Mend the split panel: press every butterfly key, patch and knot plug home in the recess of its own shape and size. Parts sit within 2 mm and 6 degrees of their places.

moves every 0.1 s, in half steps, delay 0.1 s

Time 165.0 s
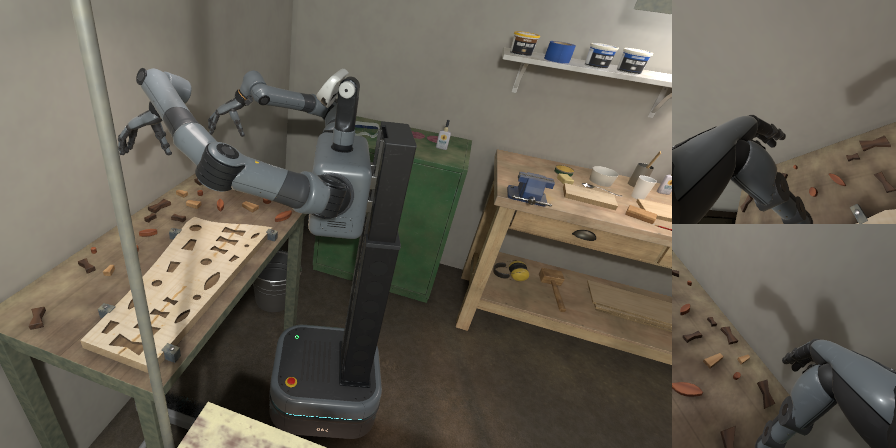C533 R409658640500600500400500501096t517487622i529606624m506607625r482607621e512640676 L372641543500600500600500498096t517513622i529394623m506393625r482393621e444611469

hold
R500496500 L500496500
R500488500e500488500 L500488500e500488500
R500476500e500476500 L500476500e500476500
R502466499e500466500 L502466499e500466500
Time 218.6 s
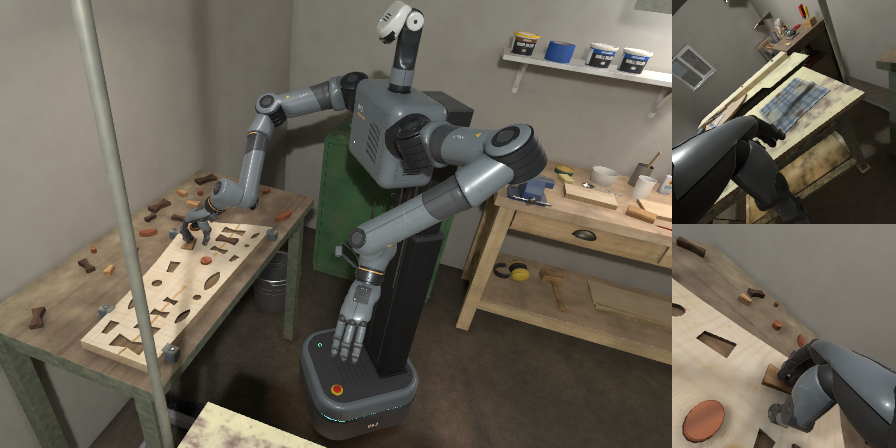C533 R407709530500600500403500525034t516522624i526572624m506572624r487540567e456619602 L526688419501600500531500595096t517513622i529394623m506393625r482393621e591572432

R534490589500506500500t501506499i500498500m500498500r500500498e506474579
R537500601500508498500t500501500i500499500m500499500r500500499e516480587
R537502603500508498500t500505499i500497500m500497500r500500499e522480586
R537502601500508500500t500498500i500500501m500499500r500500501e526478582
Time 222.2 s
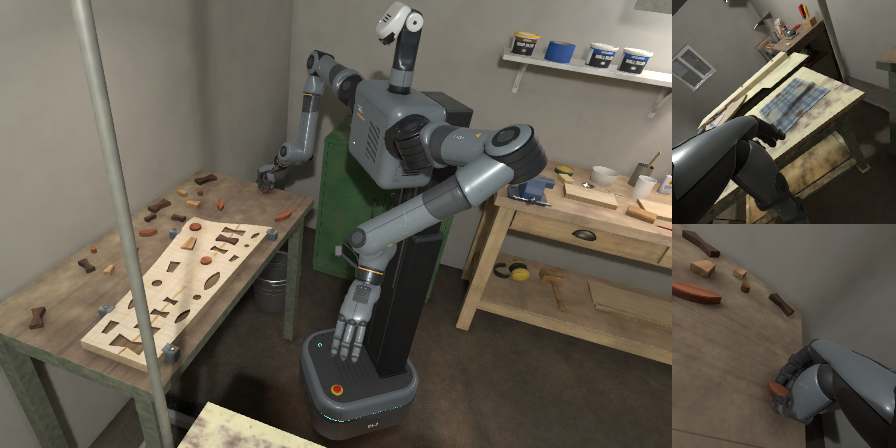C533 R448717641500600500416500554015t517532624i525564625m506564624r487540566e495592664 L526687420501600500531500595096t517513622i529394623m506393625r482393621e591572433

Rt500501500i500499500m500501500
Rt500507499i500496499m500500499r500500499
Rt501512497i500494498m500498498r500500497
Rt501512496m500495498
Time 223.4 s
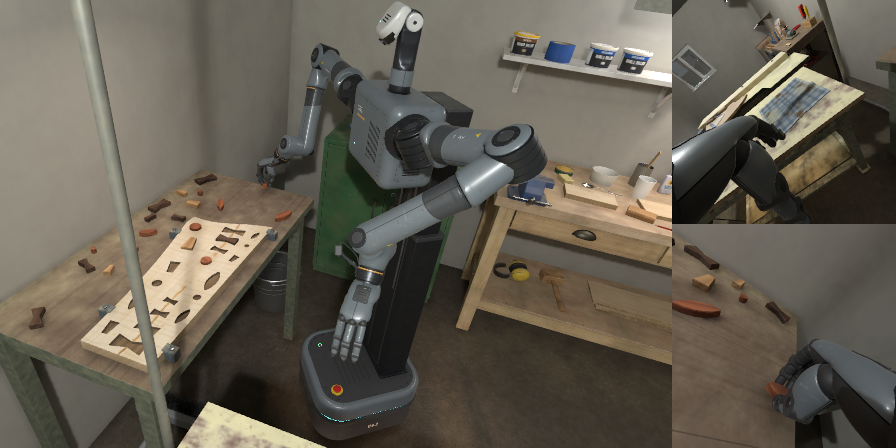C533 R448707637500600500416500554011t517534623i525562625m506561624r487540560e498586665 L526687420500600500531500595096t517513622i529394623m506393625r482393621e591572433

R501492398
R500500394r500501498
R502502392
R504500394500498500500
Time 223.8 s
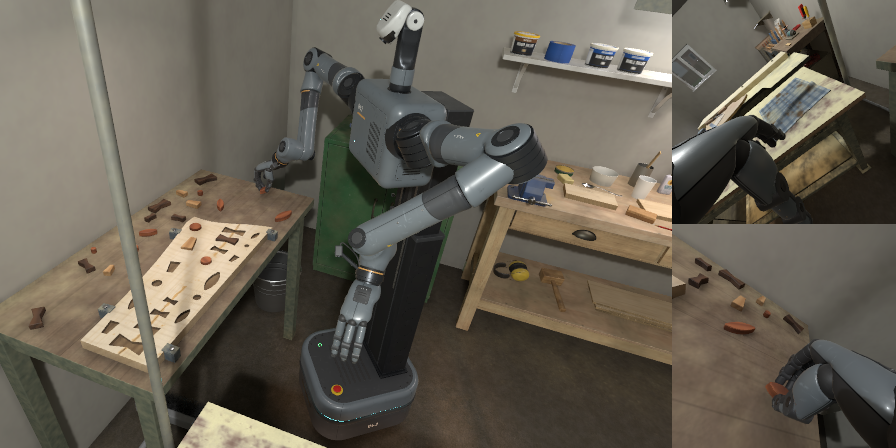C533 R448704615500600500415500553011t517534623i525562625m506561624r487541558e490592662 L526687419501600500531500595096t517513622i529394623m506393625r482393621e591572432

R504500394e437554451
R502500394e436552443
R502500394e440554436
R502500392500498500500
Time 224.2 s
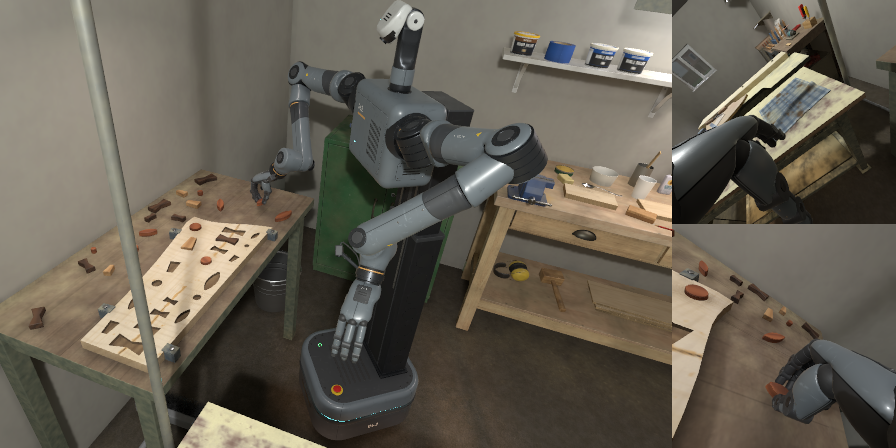C533 R449704592500600500415500552011t517534623i525562625m506561624r487542556e477604652 L526687420500600500531500595096t517513622i529394623m506393625r482393621e591572432

R502500394
R504500394e458548421
R503500396e462542415
R503500404e472536422
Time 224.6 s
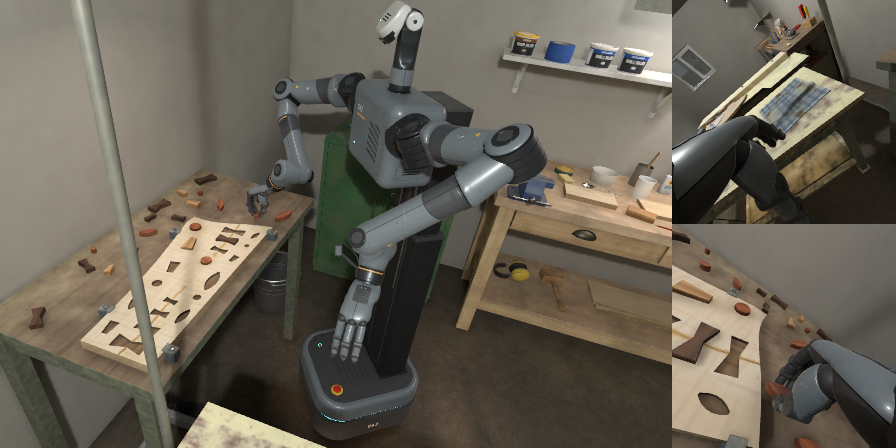C533 R450704568500600500414500551011t517534623i525562625m506561624r487542556e466616635 L526687420500600500531500595096t517513622i529394623m506393625r482393621e591572432

R502504420498498500500e481528434
R501516454
R501524486500500500500
R502518500
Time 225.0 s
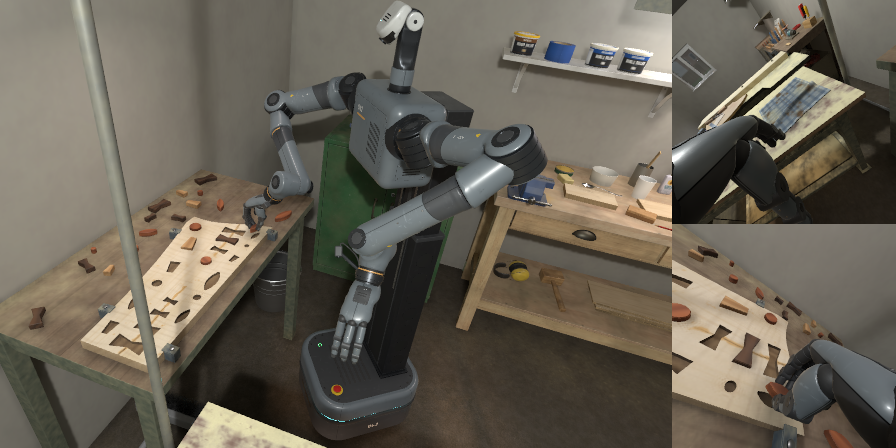C533 R450706551500600500414500551011t517534623i525562625m506561624r487542556e462623621 L526688419501600500531500595096t517513622i529394623m506393625r482393621e591572432

hold
hold
hold
hold
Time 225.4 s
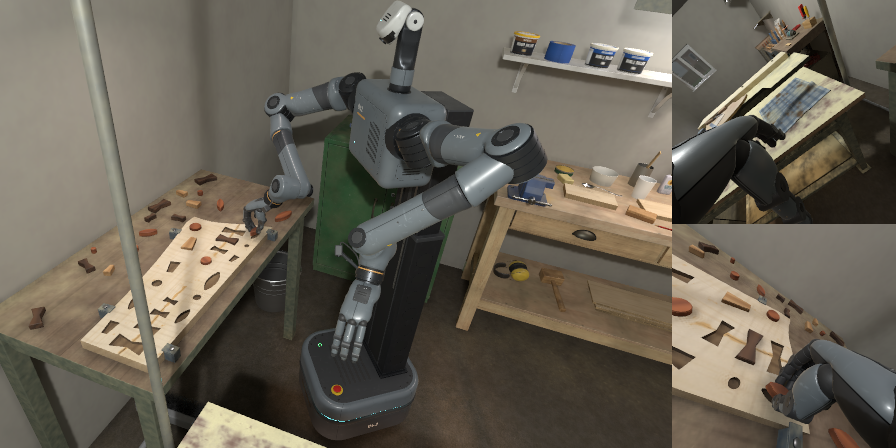C533 R450708551500600500414500551011t517534623i525562625m506561624r487542556e462624620 L526687420500600500531500595096t517513622i529394623m506393625r482393621e591572432

hold
hold
hold
R500506500500498500500
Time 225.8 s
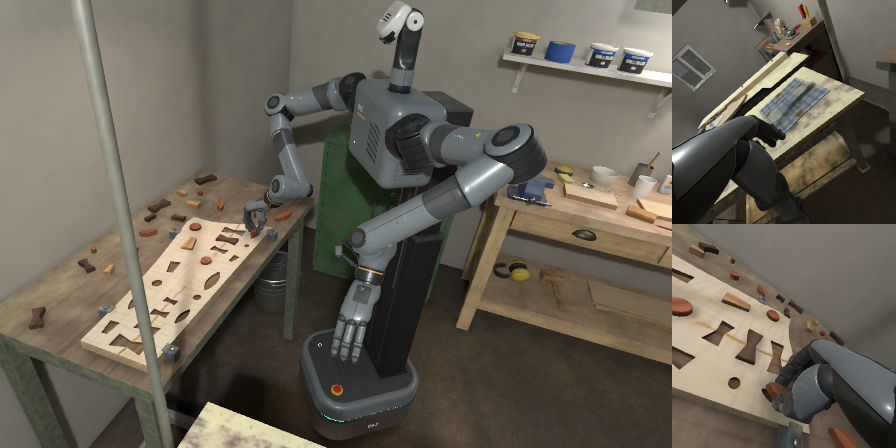C533 R450708551500600500414500551011t517534623i525562625m506561624r487542556e462624620 L526687420500600500531500595096t517513622i529394623m506393625r482393621e591572432

R502510500502496502500
R502510500
R500508500500498500500
R500508500
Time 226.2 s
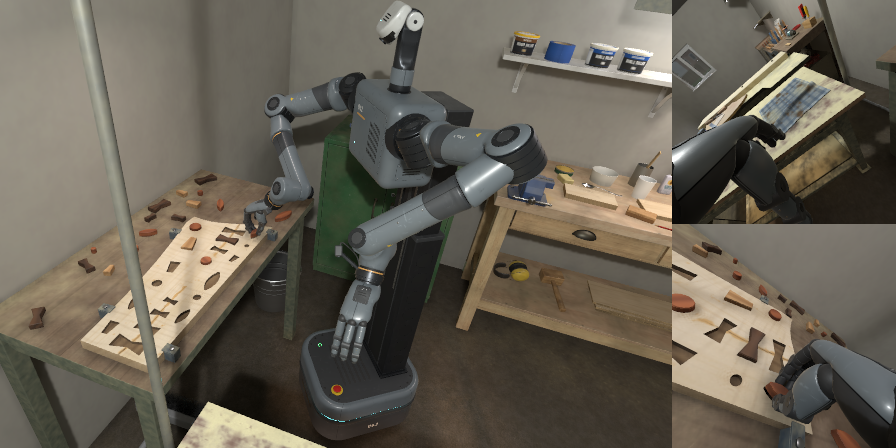C533 R450710551499600501413499549011t517534623i525562625m506561624r487542556e462625620 L526687420500600500531500595096t517513622i529394623m506393625r482393621e591572432

R500508500
hold
hold
R500500502
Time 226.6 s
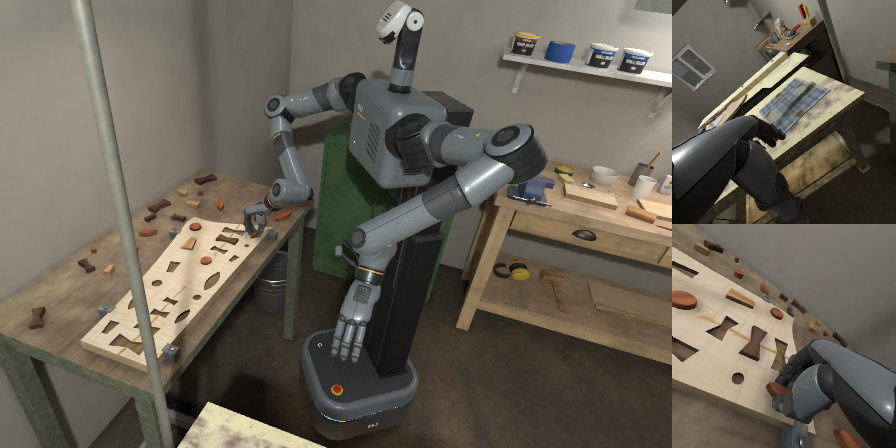C533 R450711551500600501413500549011t517534623i525562625m506561624r487542556e462626619 L526687420500600500531500595096t517513622i529394623m506393625r482393621e591572432

hold
hold
R500500500
hold
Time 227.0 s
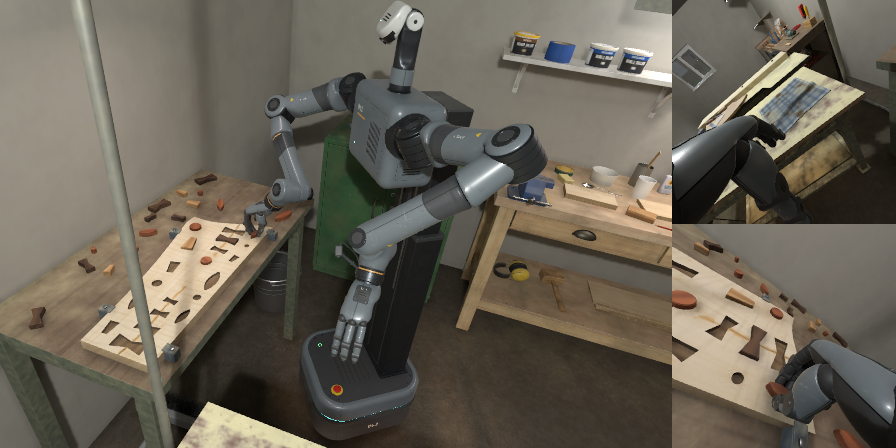C533 R450711551500600500413500549011t517534623i525562625m506561624r487542556e462626619 L526687420500600500531500595096t517513622i529394623m506393625r482393621e591572432

hold
Rt501506498i500496499m500497499
R500502500t500501500i500499500m500499500
Rt500499500i500501500m500501500
R500498500t500499500i500502500m500502500
Rt500498500i500502500m500503500
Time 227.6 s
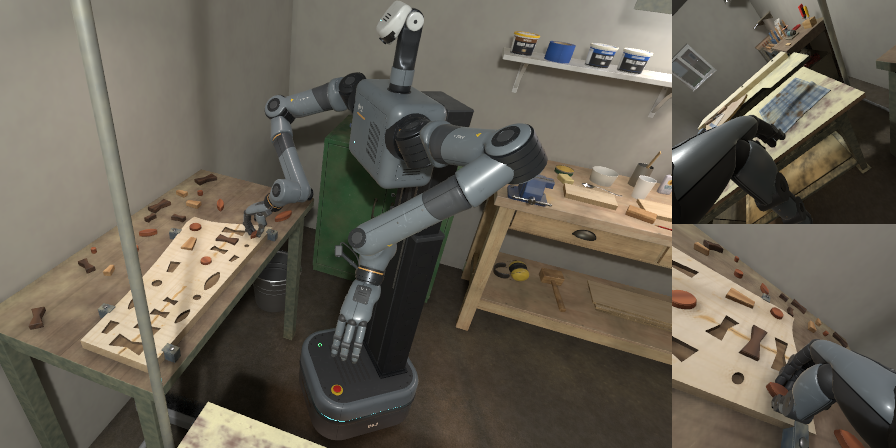C533 R450711551500600501413499549013t517533624i525562625m506562625r487542556e462626619 L526687420500600500531500595096t517513622i529394623m506393625r482393621e591572432

R500494500t500497500i500503500m500503500
R502486500t500497500i500503500m500503500
R504482500t500497500r500499504
R510484495t500498500r500498506
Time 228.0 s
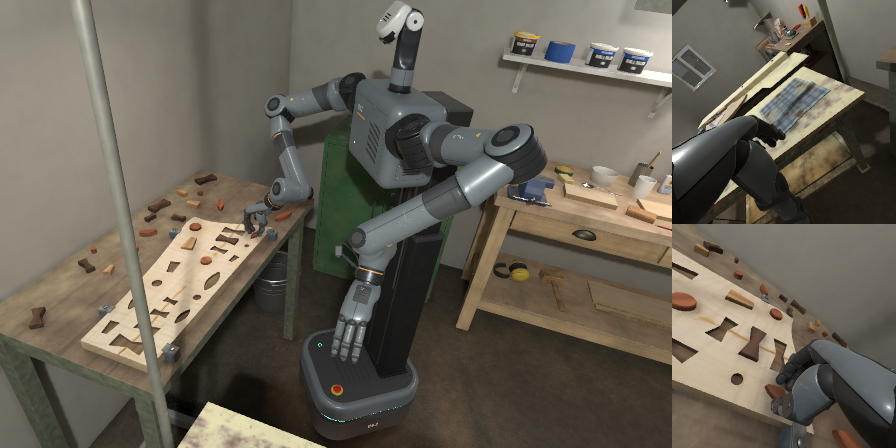C533 R451710551500600501413499549019t517530624i525565625m506565625r487542556e462625620 L526687420500600500531500595096t517513622i529394623m506393625r482393621e591572432

R519490489498500498500t500498500r500498508
R517500489
R511508493r500500504
R506514496r500500503
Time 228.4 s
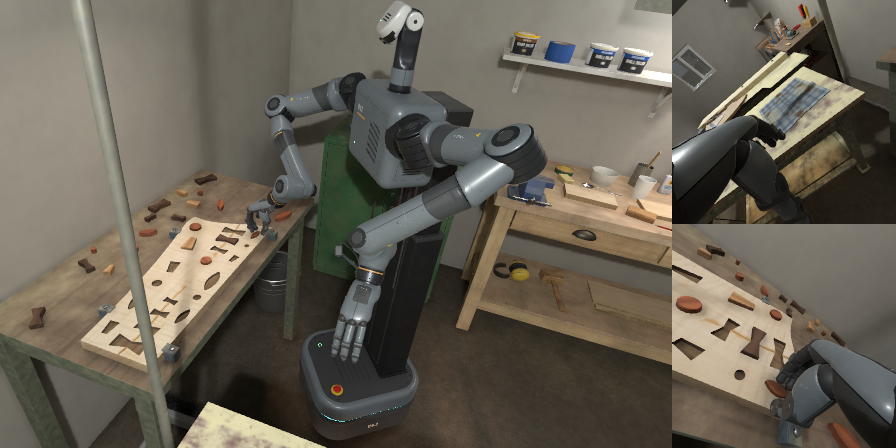C533 R454708549501600500413501549023t517527624i525567625m506566624r487540564e462626619 L526687420500600500531500595096t517513622i529394623m506393625r482393621e591572432

R502516498
R500510500e498500494
hold
R500510500
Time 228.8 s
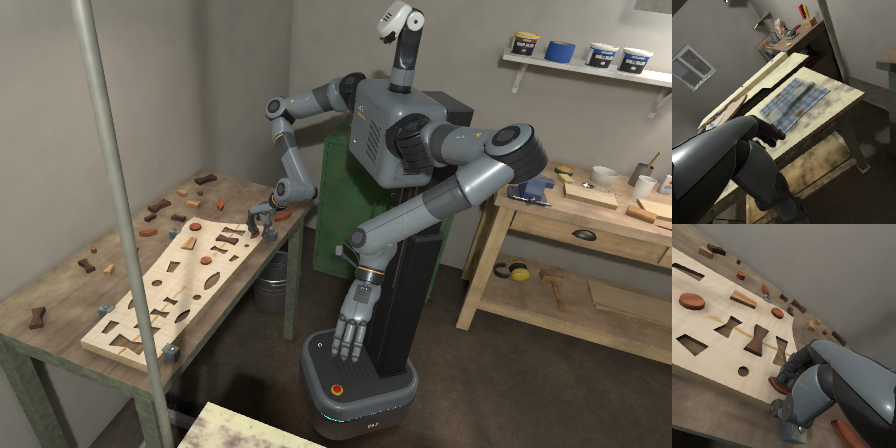C533 R454709549500600500413500549023t517527624i525566625m506566624r487540567e462627618 L526687420500600500531500595096t517513622i529394623m506393625r482393621e591572432

hold
hold
R502506502i500502500m500501500
R505488512500502498500t500494500i501508500m500507500
R512470531500504498500t500490500i501514500m500511500
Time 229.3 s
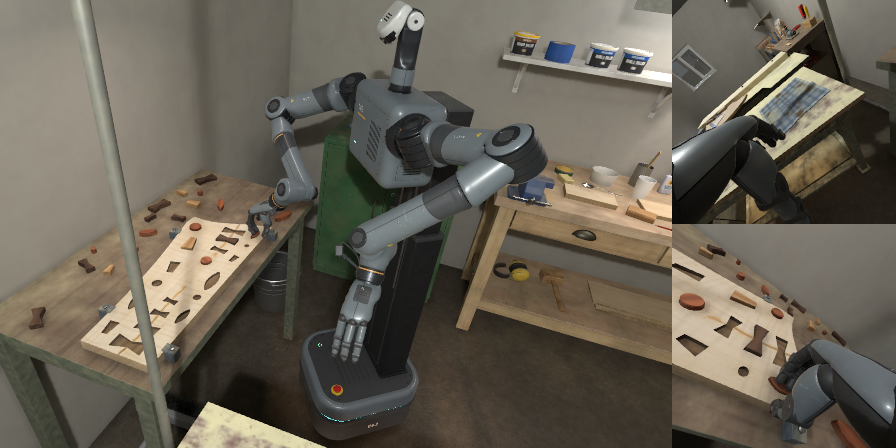C533 R454709549500600500413500549023t517527624i525566624m506566624r487540567e462627618 L526687420500600500531500595096t517513622i529394623m506393625r482393621e591572432

R521472564500506498500i501510500
R531490593500510500500t500494500i500504500m500505500e521472572
R536498605500510500500e529470576
R537500605500510500500e534466579
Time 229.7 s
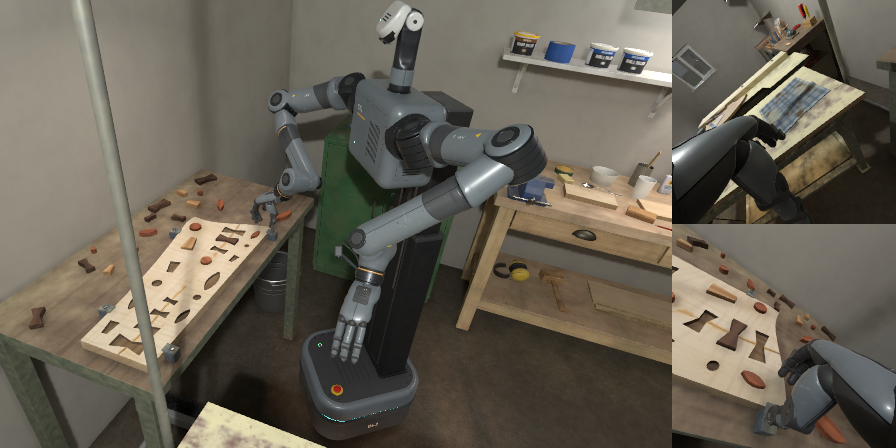C533 R459705562500600500415500553043t517518624i526578625m506577624r487540567e465622629 L526687419500600500531500595096t517513622i529394623m506393625r482393621e591572432

R537500603500512500500
R535502599502512500500
R532510589502510500500
R527520572500508498500
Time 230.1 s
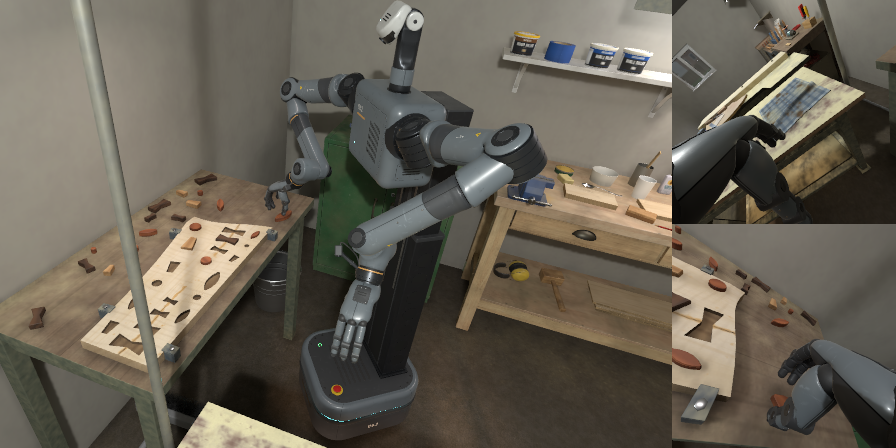C533 R467705584500600500420500560043t517517624i526577625m506577624r487540567e474614647 L526687420500600500531500595096t517513622i529394623m506393625r482393621e591572432

R517530543500506498500
R505532516
R498520500e493510489
R498506498
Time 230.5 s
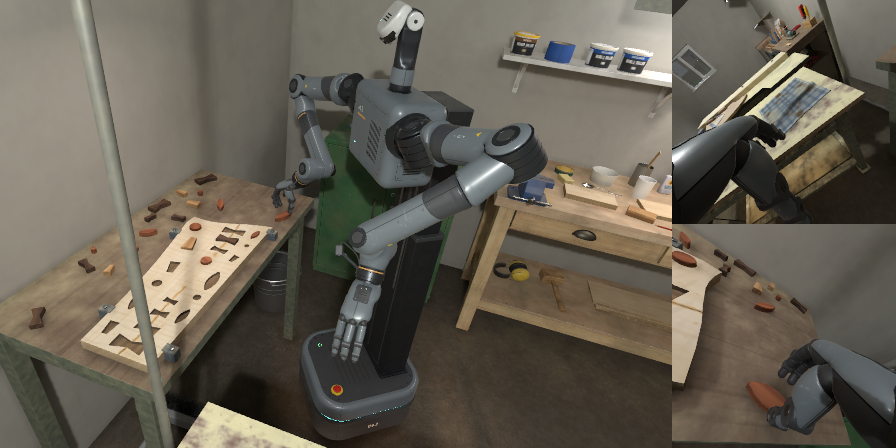C533 R471711595500600500423501564043t517517624i526577625m506577624r487540567e479613652 L526687420500600500531500595096t517513622i529394623m506393625r482393621e591572432

hold
hold
hold
R500500500
